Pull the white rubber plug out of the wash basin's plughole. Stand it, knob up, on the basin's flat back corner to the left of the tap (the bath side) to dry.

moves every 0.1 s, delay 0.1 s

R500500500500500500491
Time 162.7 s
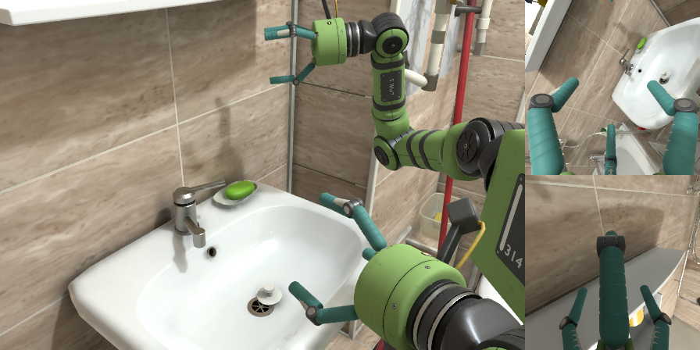C528 R502548461401512499506541409102e577607480 L519576347452518586582543536102e566620259

R501506496502498499500
R504516490506495496483
R506528483510492493500
R507536479513490491491
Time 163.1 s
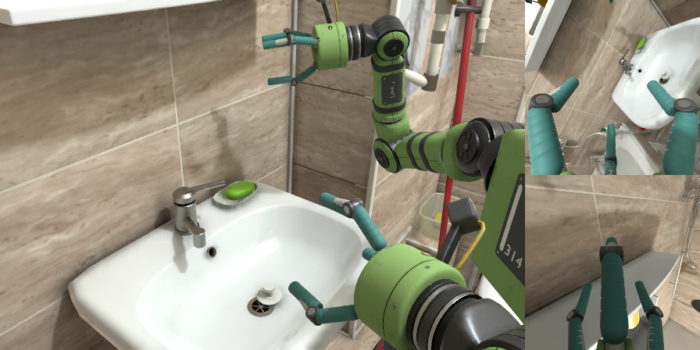C528 R503552459401515496511545411085e577608479 L519576347452518586582543536102e566620259

R506540478515488491500
R505542479516488490492
R502542480516487490500
R500542482516487489491
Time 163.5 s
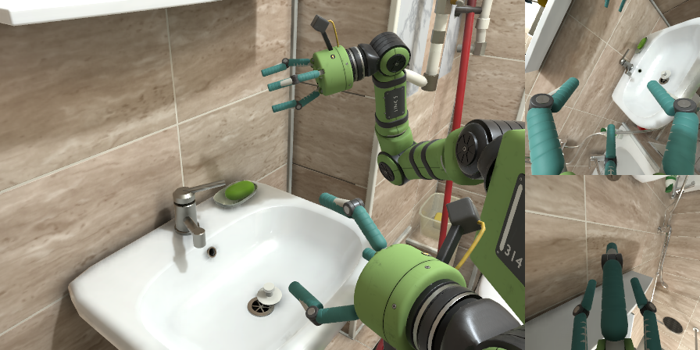C528 R505564452404526487526557422068e580614476 L519576347452518586582543536102e566620259

R498542483516487489500
R498542484516488490491
R497542484516488490500
R498542485515488490500
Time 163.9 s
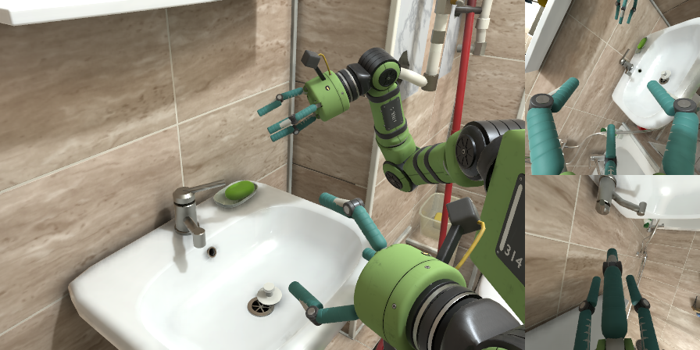C528 R505580446412542479545566441051e583618475 L519576347452518586582543536102e566620259

R498543484515488489500
R498545484515488490500
R498546484516487490500
R498547484516487490500
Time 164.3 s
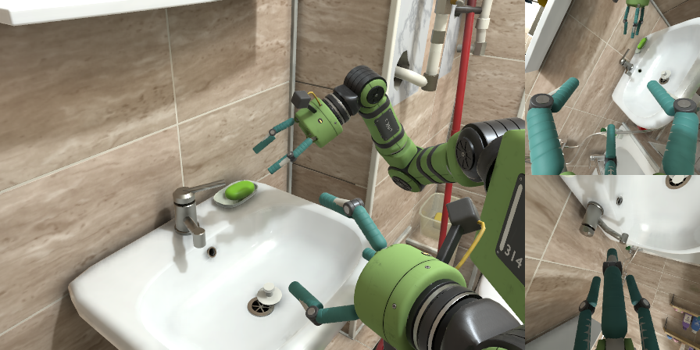C528 R504598439423559476563569465051e586618475 L519576347452518586582543536102e566620259

R498548484516487490500
R499549483516488490500
R502551482516488490500
R507553480516488490500
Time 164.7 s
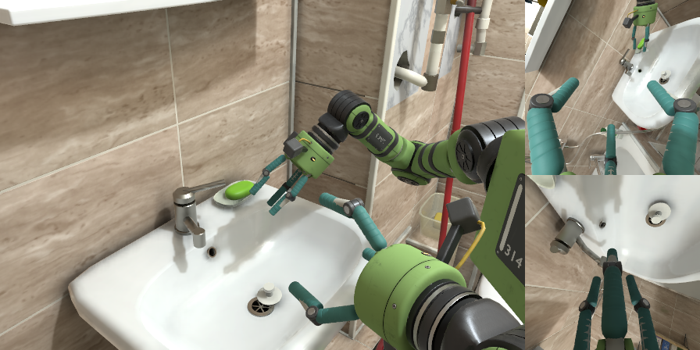C528 R503616433435573478576565491051e588616477 L519576347452518586582543537102e566620259

R511555479515488490500
R515556479513489491500
R516550481511491493500
R515541485509493494500
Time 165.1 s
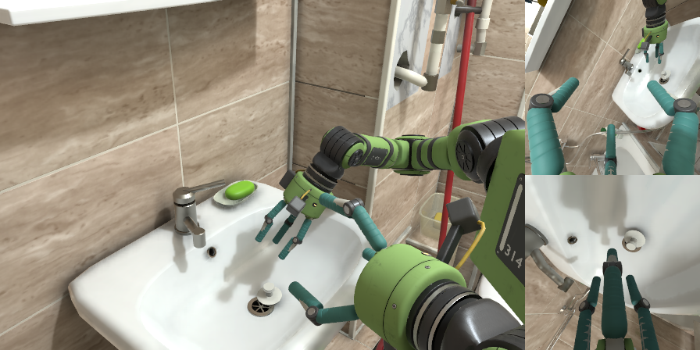C528 R507637425447583484582555514051e586612479 L519576347452518586582543537102e566620259

R510526490506495496500
R505513495
hold
hold
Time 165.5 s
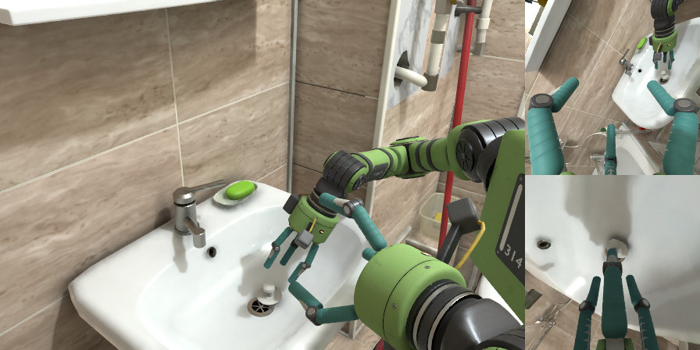C528 R511646422452587487584550523051e585613478 L519576347452518586582543536102e566620259

hold
R499501500
R495508499
R491516498
R488522497
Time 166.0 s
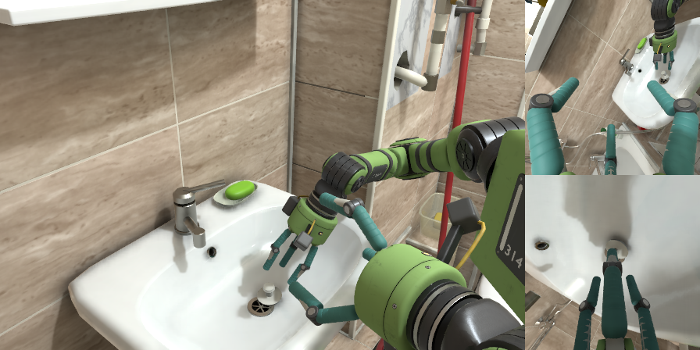C528 R510647422452587487584550523051e585613478 L519576347452518586582543536102e566620259

R487524497
R488520497
R491515498499501501492
R494510499
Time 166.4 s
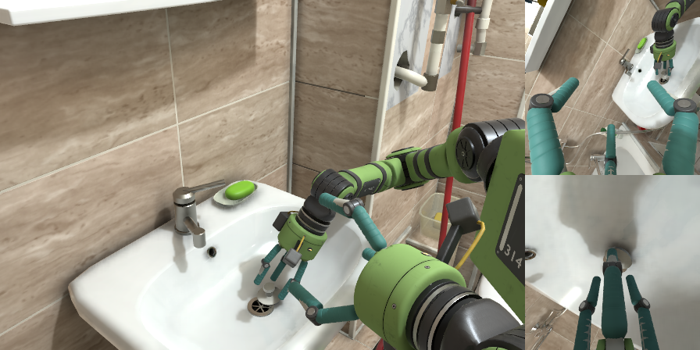C528 R505656421452587487584550523051e583618475 L519576347452518586582543536102e566620259

R497507499
hold
R499501500
hold
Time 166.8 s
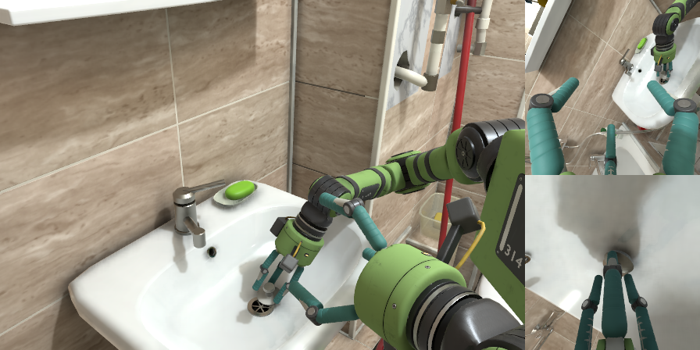C528 R504658420451586487584550521043e583620474 L519576347452518586582543536102e566620259

R500500500500500500472
R500500500
hold
hold
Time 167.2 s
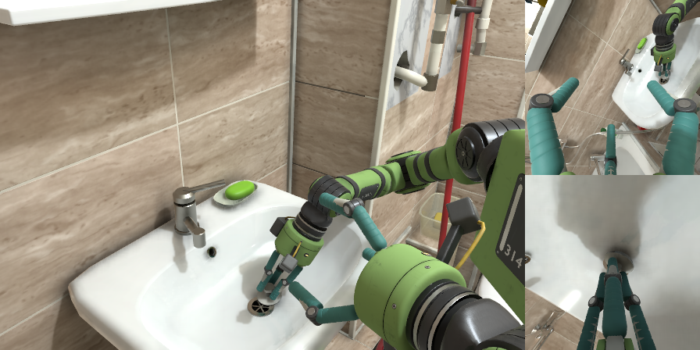C528 R504658420451586487584550521021e583620474 L519576347452518586582543536102e566620259

R500496500
R500488500
R500478500500500500490
R500469500
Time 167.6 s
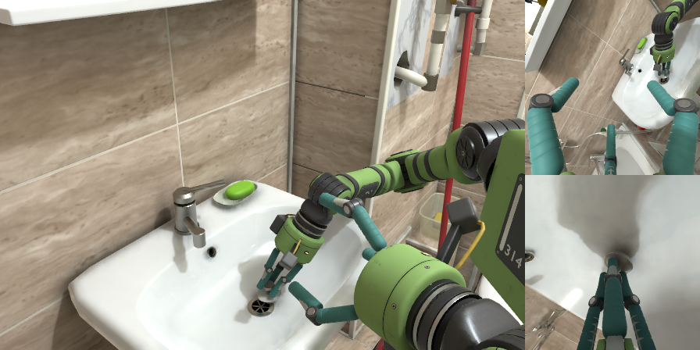C528 R504655420451586487584550521020e583619474 L519576347452518586582543536102e566620259

R500471500
R500482500
hold
hold
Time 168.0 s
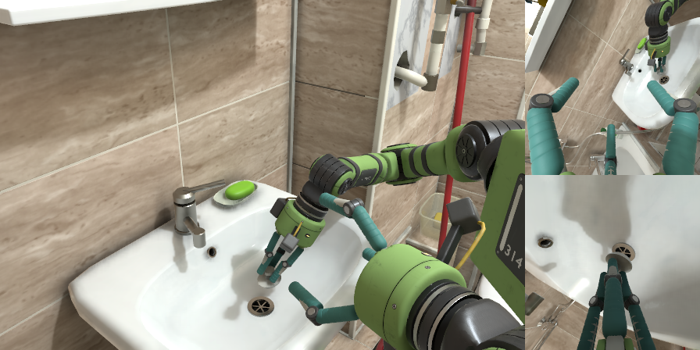C528 R504647420452586487584550521019e580616476 L519576347452518586582543536102e566620259

R500500500500500500504
hold
hold
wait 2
R493489496e488505494
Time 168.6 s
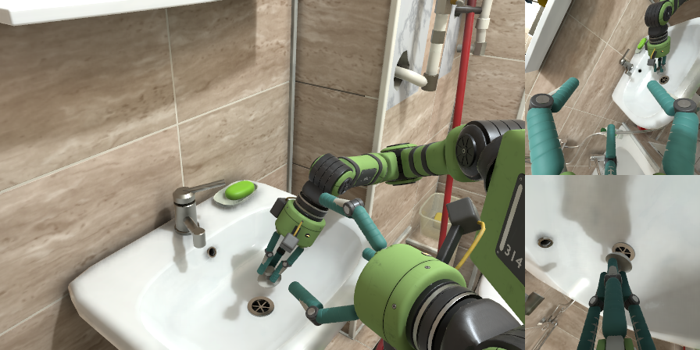C528 R504647420452586487584550521019e579616476 L519576347452518586582543536102e566620259

R486478491500502500500
R476465484500503501500
R470460480500504501500
R464458475500505501500e440496471
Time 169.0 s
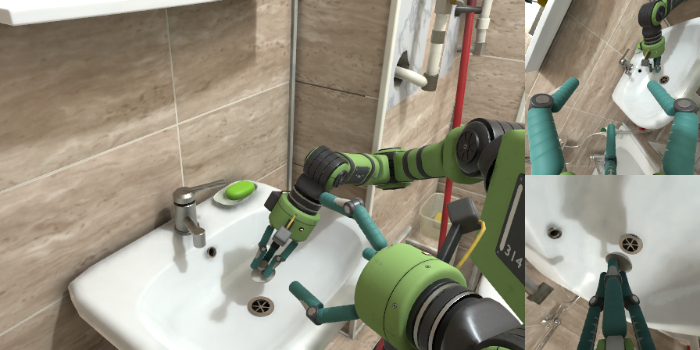C528 R501642418451586487584550520020e571618472 L519576347452518586582543537102e566620259

R460460473499506501500e440483473
R456464472499506502500e443476472
R452469474499506502500e450472473
R447475478499506502500e457477470
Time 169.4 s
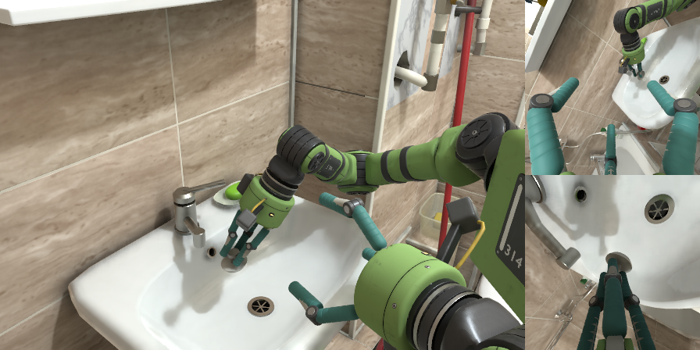C528 R488627409450586490585551515020e549613461 L519576347452518586582543537102e566620259

R442481486499507503500
R440489498499507503500
R439497510499507503500
R441502521499507503500
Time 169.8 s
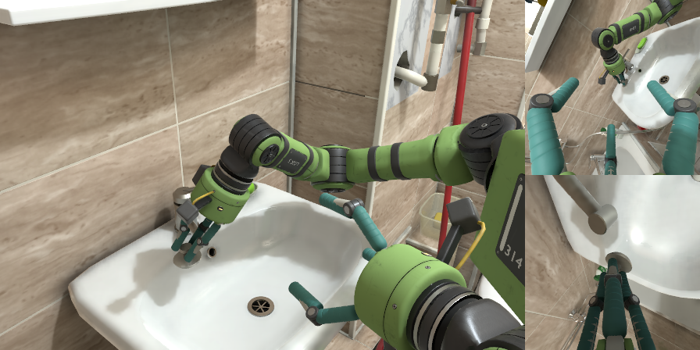C528 R465618402448585495585553506020e535605450 L519576347452518586582543537102e566620259

R443506527499506503500
R446510530499506503500
R450516529499506503500
R464523523499506502500
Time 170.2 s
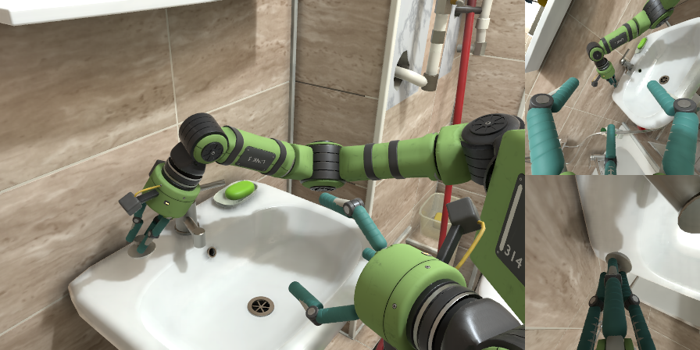C528 R447619409446584498584554500020e530601444 L519576347452518586582543537102e566620259

R479527515500505502500
R491525507
R497521503
R499515501
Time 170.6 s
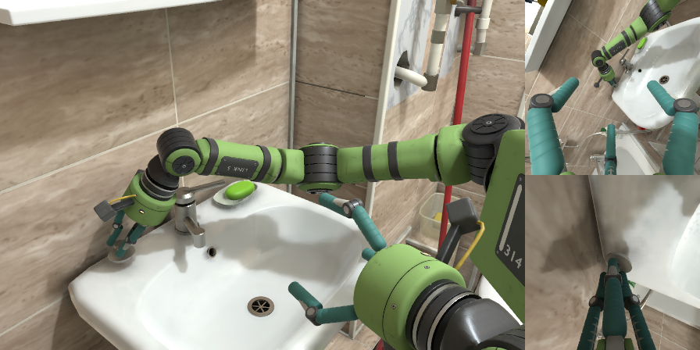C528 R434627416445583501583555493020e528601440 L519576347452518586582543537102e566620259

R500510501
R500505501
hold
hold
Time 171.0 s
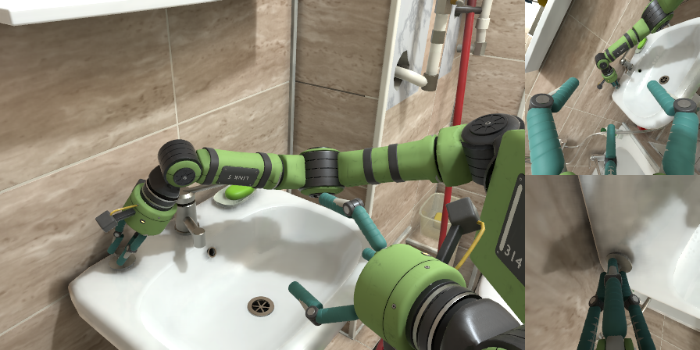C528 R434633416444583501583556493020e529602440 L519576347452518586582543536102e566620259

hold
R500502500500500499523
hold
R500501500
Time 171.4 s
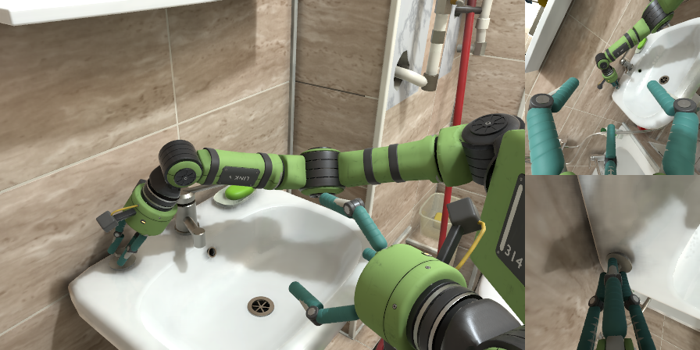C528 R434633416444583501583556493027e529603440 L519576347452518586582543536102e566620259

hold
hold
hold
R503496500
